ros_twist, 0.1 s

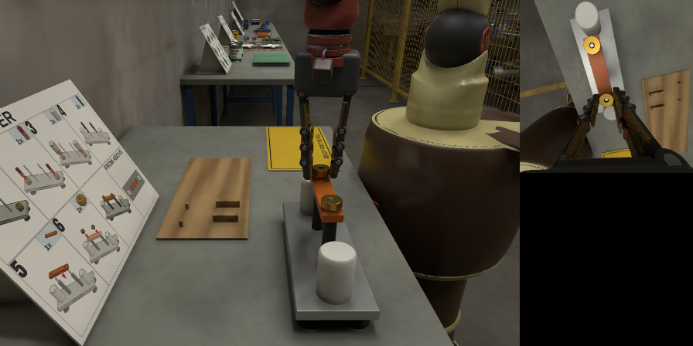R 438 175 163, -2 -1 -100, 86 -51 -1, 28. Camera 731 699 410, -30 -86 -41, -94 33 0

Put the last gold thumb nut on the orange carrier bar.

twist: {linear: {x: 0.000, y: 0.000, z: 0.000}, angular: {x: -0.01, y: -0.01, z: -1.09}}
gripper: {position: 0.042}
